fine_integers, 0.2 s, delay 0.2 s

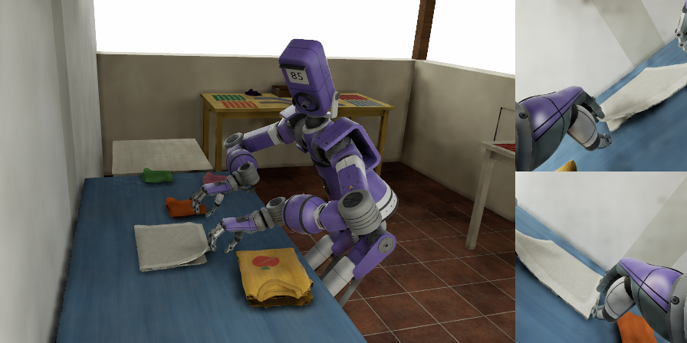R 492 -56 857, 46 6 -89, 88 11 46, 28, tips 15 26 124, 21 69 125, 4 69 125, -13 69 122. L 480 215 854, 45 -5 -89, -88 11 -45, 33, tips 15 -25 125, 20 -74 125, 4 -72 125, -13 -69 122. Base. Camera 744 1494 1560, -27 -91 -32, -96 27 5
49230,-5605,85691,18359,20836,5092,2801,1478,2554,12433,2118,6853,12527,388,6856,12521,-1258,6895,12169,47965,21539,85413,-18455,20815,-4957,3300,1492,-2497,12464,2037,-7357,12470,372,-7237,12494,-1281,-6905,12153,0,0,0

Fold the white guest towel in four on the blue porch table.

49946,-5031,87902,16972,23335,4260,2916,1488,2498,12436,2116,6871,12525,391,6876,12519,-1255,6861,12166,48244,21528,87455,-17144,23316,-4298,3317,1500,-2337,12455,2137,-7156,12570,372,-7137,12594,-1280,-7061,12151,3,7,1
